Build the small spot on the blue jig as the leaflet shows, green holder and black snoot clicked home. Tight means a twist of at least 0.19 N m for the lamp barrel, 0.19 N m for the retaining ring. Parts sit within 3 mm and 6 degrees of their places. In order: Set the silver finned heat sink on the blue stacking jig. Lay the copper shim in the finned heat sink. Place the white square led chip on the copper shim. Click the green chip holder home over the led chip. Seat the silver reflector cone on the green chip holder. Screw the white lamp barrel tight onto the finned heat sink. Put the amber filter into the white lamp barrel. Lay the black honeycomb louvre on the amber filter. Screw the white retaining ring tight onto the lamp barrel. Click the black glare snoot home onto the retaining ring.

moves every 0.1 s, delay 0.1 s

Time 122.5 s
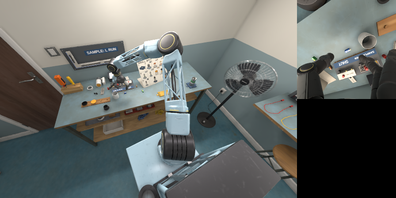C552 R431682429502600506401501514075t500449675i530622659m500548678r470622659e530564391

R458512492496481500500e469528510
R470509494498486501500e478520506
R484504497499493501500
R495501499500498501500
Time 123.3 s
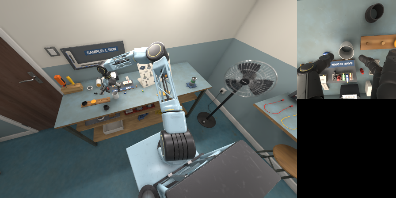C552 R411687425500600500401500483075t500449675i530622659m500548678r470622659e515577396

hold
R501505500
R500512501
R500520501
R500524500
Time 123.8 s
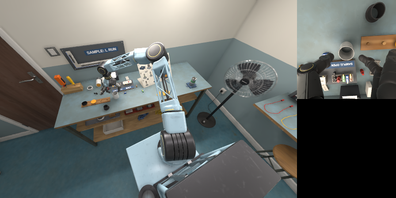C552 R411689425500600500401500483075t500449675i530622659m500548678r470622659e515578397

R501523500e498514505
R500519500
R500513500
R500507499
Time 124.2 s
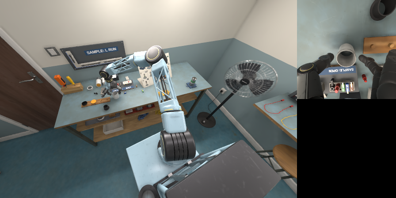C552 R411699425500600500401500483075t500449675i530622659m500548678r470622659e514583398

hold
hold
hold
Rt500504500i500502498m500497500r500502498
Rt500507500m500493500
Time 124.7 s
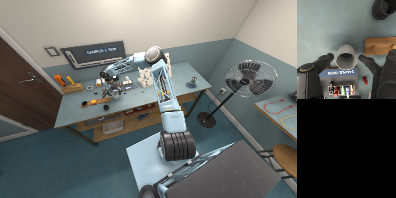C552 R412701425500600500401500483075t500450675i530622659m500548678r470622659e513584399

Rt500510500m500490500
Rt500511500i500503497m500489500r500503497
Rt500507500m500493500
Rt500503500i500502498m500496499r500502498
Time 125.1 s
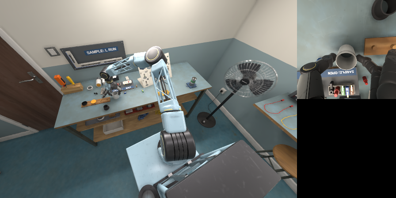C552 R411701425500600500401500483056t500459676i530621660m500538678r470621660e513584399

Rt500504499i500499500m500492498r500499500
Rt500506499i500495504m500489498r500495504
Ri500494505r500493505
Rt500508499i500495504m500488498r500495504
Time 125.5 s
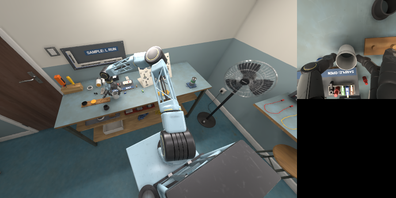C552 R411701425500600500401500483054t500460676i530615666m500537678r470614666e513584398

Ri500496503r500497502
Rt500509499r500499500
Ri500497502
R500498500t500507499m500489498r500496502
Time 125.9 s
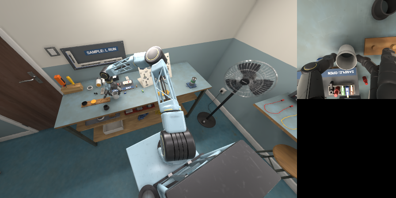C552 R411701425500600500401500483053t500460676i530610669m500537678r470608670e513584398

R500496500t500506499m500490498r500493504
R504490501500499500500t500505499m500491498r500493504
R511483502500498500500m500492499
R524478505500497500500e524486499
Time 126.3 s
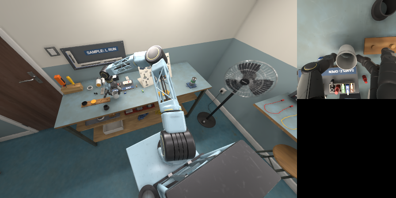C552 R413698425500600500402500482053t500460676i530608670m500537678r470602673e514582398

R538477509500495500500t500504499i500501499m500493499r500499500e537484498
R548478511500493500500i500502498r500500499e545483497
R552480511499492500500i500501499r500502499e547484495
R553482511499492499500i500499501e546486494
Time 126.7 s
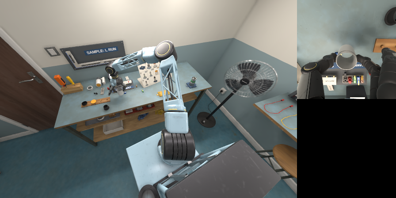C552 R429689429500600501403500474054t500460676i530609669m500538678r470600674e528576397

R553484511500492499500i500497502r500503499e545487492
R554485512500492499500i500499500e546488490
R555485512499492500500i500502499r500501499e545489489
R555487512499492500500i500500499r500501499e544491488
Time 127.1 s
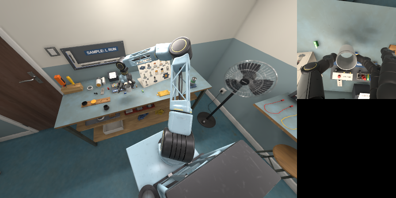C552 R451682434500600501407500463054t500460676i530607670m500538678r470604672e548569394

R554487512500492499500e543492486
R554487511500492499500i500503498e541494485
R554488512499492499500e540495484
R555489512499493499500e539496483
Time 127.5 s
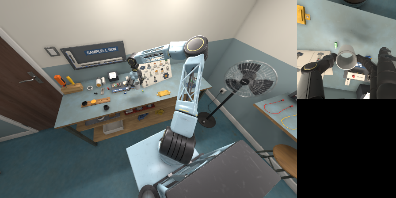C552 R474676439500600501412500452054t500460676i530607671m500538678r470605671e567566388

R555490512500493499500e538497483
R554489511500492500500e537498482
R555490511500492500500e536500481
R555491512500492499500e534501481
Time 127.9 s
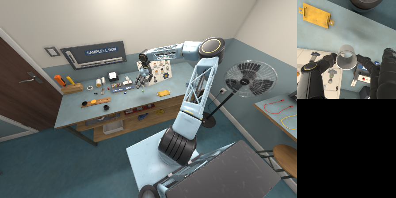C552 R498672444500600500419500442054t500460676i530613667m500538678r470605671e584565380

R555491512500492499500e531502482
R555492512500492499500e530503482
R555493512500492500500e529504482
R555493512500492500500e527504482
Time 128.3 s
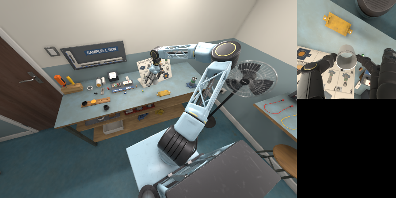C552 R521668449500600501427500432054t500460676i530613667m500538678r470605671e598566372

R555494511500492499500e525505483
R555494511500492499500e523507484
R555495512500492499500e522508485
R556496512500492499500e521509486
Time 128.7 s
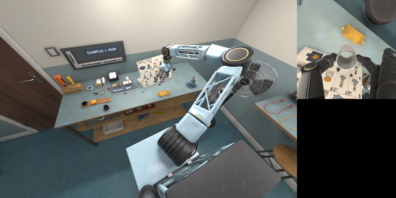C552 R544666454500600500435500424054t500460676i530613667m500538678r470605671e610568364

R555496512500492500500e519509487
R555496512500492500500e517509487
R555497512500492499500e516510489
R555498512500492499500e515511490
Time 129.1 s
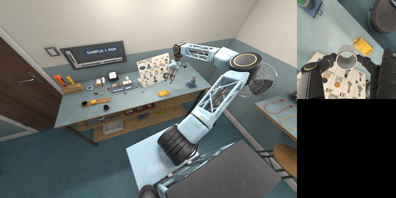C552 R568664459499600500445500416054t500460676i530613667m500538678r470605671e619572359

R555498511500492499500e513511492
R556499511500492499500e512512493
R555500512500492499500e510512495
R555501512501492499500e509513497
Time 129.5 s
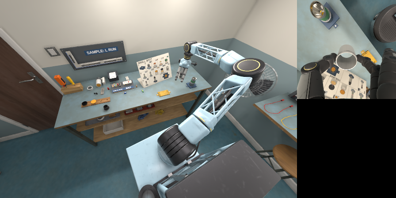C552 R591664464500600500456500410054t500460676i530613667m500538678r470605671e625578355

R555502512501492499500e508515499
R555503512500493500500e505515501
R554505512500493500500e503516505
R546505510500493499500e502515505
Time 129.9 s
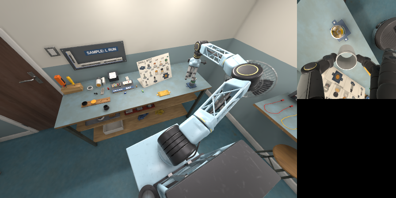C552 R615665469499600500467499406054t500460676i530613667m500538678r470605671e628585355

R534504507501495499500e501510504
R519502504501497499500e501506501
R507500502
hold
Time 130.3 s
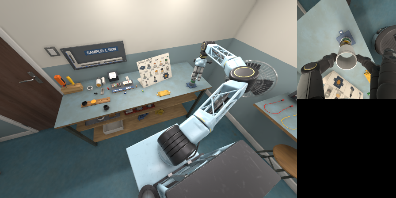C552 R628667472499600500474500404054t500460676i530613667m500538678r470605671e629590356

R499500500500500499500
R499500500500500499500
hold
hold
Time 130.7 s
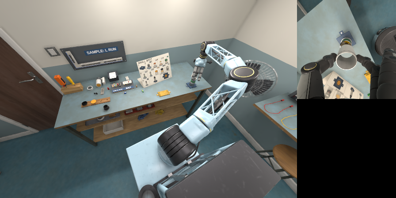C552 R628667472500600500474500404054t500460676i530613667m500538678r470605671e628590357

hold
R504503499t500506499i500499500m500491498r500499501
R507507499i500498502m500490498r500496502
R509509499i500497502r500494503
R507509499i500493505
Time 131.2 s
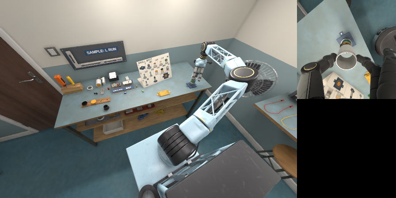C552 R629668472500600500474500404054t500460676i530612668m500537678r470603672e629591357

R505506500r500495503
R503504500i500497502r500496502
R501503500i500501499r500496502
R500502500
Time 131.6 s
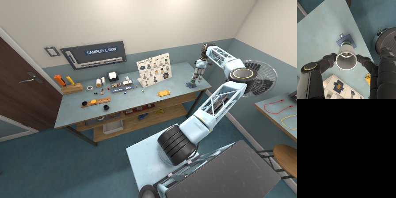C552 R632671472500600500474500404054t500460676i530606672m500537678r470597675e629592357

Ri500499500
Ri500497502
Ri500495503
hold
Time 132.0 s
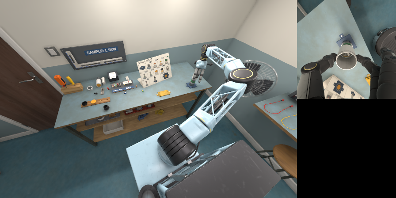C552 R632672472500600500474500404054t500460676i530605672m500537678r470595676e630593357

Ri500498501
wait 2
R499501500i500499500
hold
R499502500i500498501
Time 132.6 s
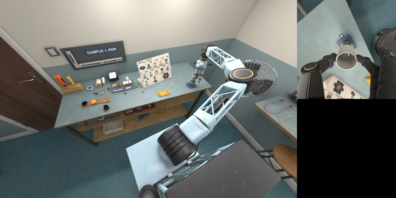C552 R632672472500600500474500404054t500460676i530601674m500537678r470595676e629593357

R499502500i500497501
R499502500
R499501500i500497501
R499501500i500497501
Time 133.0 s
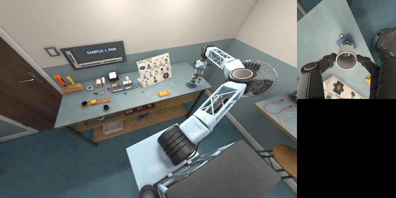C552 R631673472500600500474500404054t500460676i530598675m500537678r470595676e629593357

R499502500
R500503499
R500504499
hold
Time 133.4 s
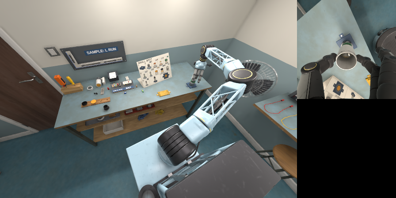C552 R631674472500600500474500404054t500460676i530595676m500537678r470595676e630593357

hold
hold
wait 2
R500504500
R500508499
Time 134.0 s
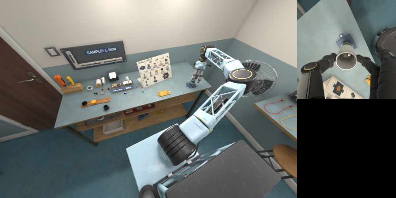C552 R631675472500600500474500404054t500460676i530595676m500537678r470595676e630594357

R499513499e503509500
R499515499
R500517500
R500515500
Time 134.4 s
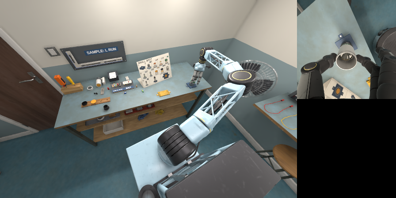C552 R631680472500600500474500404054t500460676i530595676m500537678r470595676e631597357

R500513500
R499510500
R499506500
hold
